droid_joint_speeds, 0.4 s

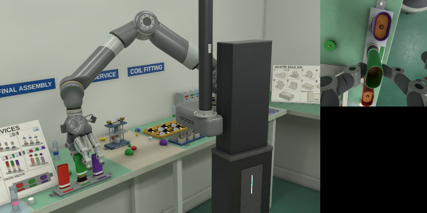R joints -61 48 26 88 -38 59 -124, 171 600 914, -4 -1 -100, -93 -37 4, 19, tips 0 -23 174, 30 95 176, 0 20 177, -30 95 176. Torso joints 797. Base. Camera -1099 910 1434, 86 -46 -24, -48 -88 -3

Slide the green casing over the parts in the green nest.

[-0.01, 0.07, -0.02, -0.01, -0.01, -0.07, 0.04, 0.97, 0.000, 0.000, 0.000, 0.000, 0.000, 0.000, 0.000, 0.000, 0.000, 0.000, 0.000, 0.000, 0.000, 0.000, 0.000, 0.000]
